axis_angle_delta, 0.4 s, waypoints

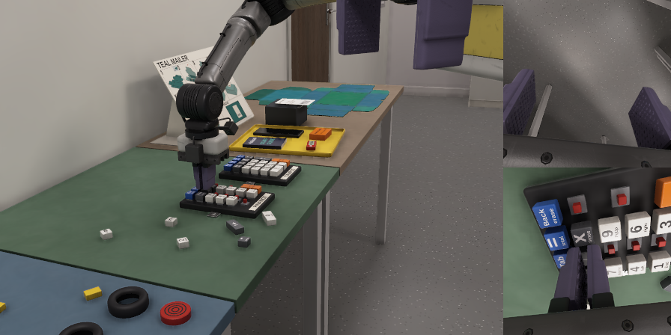R 382 -450 810, 0 0 -100, -70 71 0, 6. L 402 200 1155, 0 0 -100, 0 -100 0, 94. Camera 677 563 1207, -35 -88 -33, -92 38 -4

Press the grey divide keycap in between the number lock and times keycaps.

right position: -0.5 0.3 -2.1; gripper: 0.8
left position: 0.0 0.0 0.0
